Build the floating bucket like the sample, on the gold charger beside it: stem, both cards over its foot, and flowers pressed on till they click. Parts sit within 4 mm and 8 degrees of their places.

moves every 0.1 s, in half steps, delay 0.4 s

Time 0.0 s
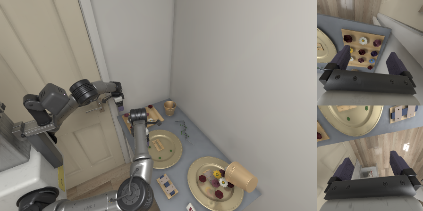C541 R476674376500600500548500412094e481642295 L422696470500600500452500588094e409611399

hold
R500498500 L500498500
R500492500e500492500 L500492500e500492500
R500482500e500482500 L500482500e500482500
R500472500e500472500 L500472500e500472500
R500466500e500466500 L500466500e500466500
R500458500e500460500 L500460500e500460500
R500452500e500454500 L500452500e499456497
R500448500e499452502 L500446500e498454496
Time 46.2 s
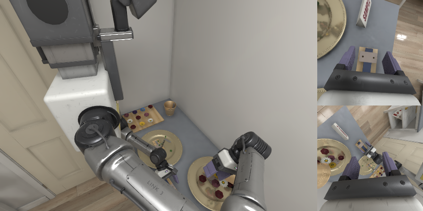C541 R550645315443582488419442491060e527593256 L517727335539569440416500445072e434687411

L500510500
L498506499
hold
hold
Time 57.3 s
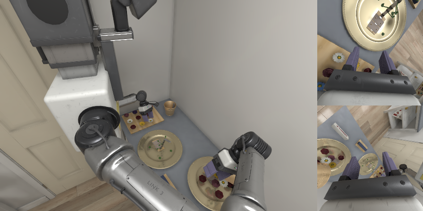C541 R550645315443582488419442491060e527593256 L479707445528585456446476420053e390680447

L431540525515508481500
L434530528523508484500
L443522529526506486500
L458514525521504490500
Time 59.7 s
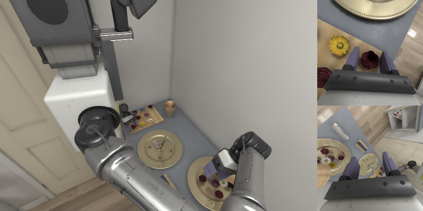C541 R550645315443582488419442491060e527593256 L450737451547577456432500426053e364665435

hold
hold
hold
hold
hold
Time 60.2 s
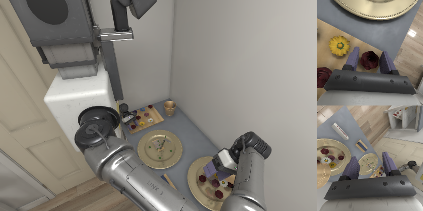C541 R550645315443582488419442491060e527593256 L450737451547577456432500427053e364665435

hold
hold
hold
hold
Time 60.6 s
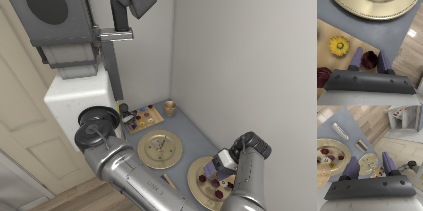C541 R550645315443582488419442491060e527593256 L450737451547577456432500427039e364665435

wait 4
L499496502
L499492502
L500482500
L501476498
L500472500
L500474500
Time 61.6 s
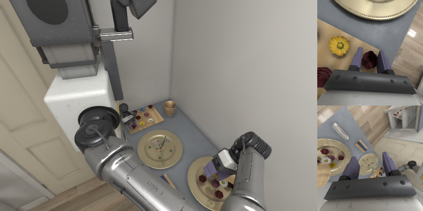C541 R550645315443582488419442491060e527593256 L450737451547577456432500426037e364665435

L510478499497502498500
L524482496493506496500
L544484495488514492500
L560484492483520489500
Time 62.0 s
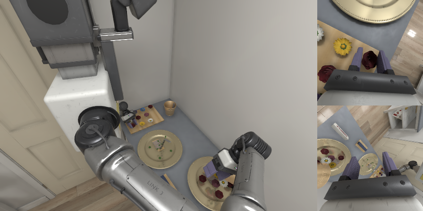C541 R550645315443582488419442491060e527593256 L450732451547577456432500426037e362663435

L570486488482524488500e557540544
L570486484483528486500
L562492478484532487500
L555494478488534490500
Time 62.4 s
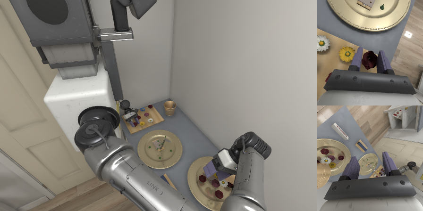C541 R550645315443582488419442491060e527593256 L456728450547572449427498431037e364664439

L547498476492536490500
L544500473492536490500
L542500475492536490500
L542500475495536490500
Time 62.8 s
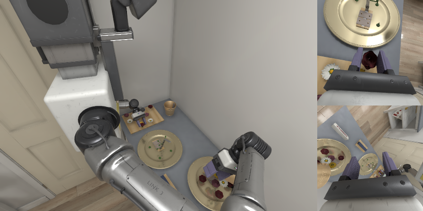C541 R550645315443582488419442491060e527593256 L470726446540561432415498448037e377672449

L542498475495536490500
L542500472494536491500
L541500474494536491500
L542500475492536490500
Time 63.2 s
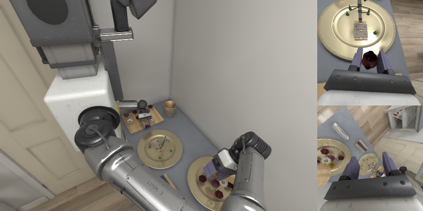C541 R550645315443582488419442491060e527593256 L479725441525554420404502472037e390677457

L541500477492536490500
L542500475493536488500
L541500477495536490500
L541500477494538491500
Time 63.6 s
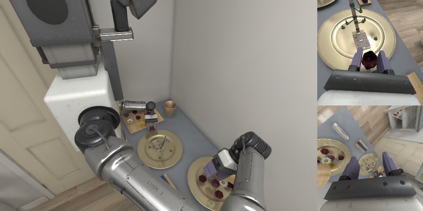C541 R550645315443582488419442491060e527593256 L488725435506550413400509498037e405681462

L541500477494538491500
L542500475495536490500e587494502
L541500477495536490500e587486509
L543500478495536490500e591482511
